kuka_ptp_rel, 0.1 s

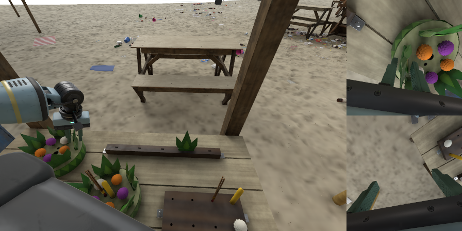R joints 8 118 31 129 -57 86 -132, 325 -327 336, 0 0 -100, 0 100 0, 110. L joints 112 81 -111 98 -99 88 -113, 364 560 84, -22 20 -96, -72 63 29, 28. Torso joints 465. Base. Head 23 42. Camera 153 32 570, 68 29 -67, 39 -92 0

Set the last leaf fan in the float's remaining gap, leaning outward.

L: PTP_REL {A1 0.62, A2 0.05, A3 0.70, A4 0.32, A5 0.26, A6 1.31, A7 0.04}
